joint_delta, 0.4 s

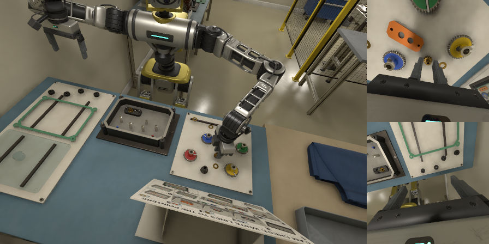R joints 125 79 -89 127 -64 115 -124, 282 -319 258, 0 -5 -100, -5 -100 5, 110. L joints 86 62 -96 93 88 -81 -43, 460 342 31, 0 0 -100, 97 26 0, 25. Torso joints 403. Base. Camera 873 196 692, -63 -3 -77, -17 98 11

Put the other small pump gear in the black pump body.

L494499499499496507500500
